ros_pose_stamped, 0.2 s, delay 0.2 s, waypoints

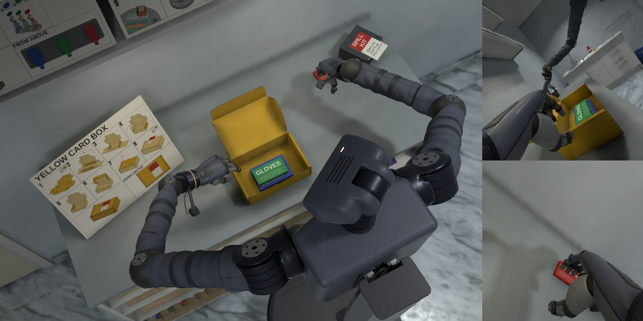R 628 -298 927, -1 0 -100, 100 0 -1, 65, tips 15 7 124, 21 87 125, 4 87 125, -12 87 122, -27 85 110. L 462 149 952, 1 -55 -83, -2 83 -55, 19, tips 15 -23 125, 15 -70 125, 6 -44 75, -10 -40 66, -22 -39 59. Base. Camera -202 301 2530, 40 -11 -91, -45 -89 -9
right_pose: {position: {x: 0.6283, y: -0.2980, z: 0.9272}, orientation: {x: -0.708, y: -0.706, z: 0.001, w: 0.004}}
right_gripper: {position: 0.0649}
right_thumb: {thumb_x: 0.0145, thumb_y: 0.0069, thumb_z: 0.1245}
right_index: {index_x: 0.0209, index_y: 0.0870, index_z: 0.1253}
right_middle: {middle_x: 0.0040, middle_y: 0.0865, middle_z: 0.1254}
right_ring: {ring_x: -0.0124, ring_y: 0.0870, ring_z: 0.1219}
right_little: {little_x: -0.0268, little_y: 0.0855, little_z: 0.1102}
left_pose: {position: {x: 0.4618, y: 0.1492, z: 0.9523}, orientation: {x: -0.011, y: 0.958, z: -0.287, w: 0.005}}
left_gripper: {position: 0.0185}
left_thumb: {thumb_x: 0.0151, thumb_y: -0.0233, thumb_z: 0.1246}
left_index: {index_x: 0.0152, index_y: -0.0702, index_z: 0.1254}
left_middle: {middle_x: 0.0059, middle_y: -0.0435, middle_z: 0.0747}
left_ring: {ring_x: -0.0103, ring_y: -0.0403, ring_z: 0.0661}
left_little: {little_x: -0.0215, little_y: -0.0393, little_z: 0.0595}
base: {forward: 0.0000, left: 0.0000, turn_left: 0.000}

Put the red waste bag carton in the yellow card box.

right_pose: {position: {x: 0.6869, y: -0.3367, z: 0.9168}, orientation: {x: -0.709, y: -0.705, z: 0.000, w: 0.005}}
right_gripper: {position: 0.0650}
right_thumb: {thumb_x: 0.0146, thumb_y: 0.0062, thumb_z: 0.1245}
right_index: {index_x: 0.0209, index_y: 0.0868, index_z: 0.1253}
right_middle: {middle_x: 0.0040, middle_y: 0.0869, middle_z: 0.1254}
right_ring: {ring_x: -0.0124, ring_y: 0.0878, ring_z: 0.1219}
right_little: {little_x: -0.0275, little_y: 0.0895, little_z: 0.1094}
left_pose: {position: {x: 0.4617, y: 0.1491, z: 0.9524}, orientation: {x: -0.011, y: 0.959, z: -0.284, w: 0.001}}
left_gripper: {position: 0.0195}
left_thumb: {thumb_x: 0.0150, thumb_y: -0.0229, thumb_z: 0.1245}
left_index: {index_x: 0.0146, index_y: -0.0706, index_z: 0.1253}
left_middle: {middle_x: 0.0058, middle_y: -0.0435, middle_z: 0.0746}
left_ring: {ring_x: -0.0104, ring_y: -0.0405, ring_z: 0.0662}
left_little: {little_x: -0.0209, little_y: -0.0392, little_z: 0.0585}
base: {forward: 0.0003, left: 0.0000, turn_left: 0.000}
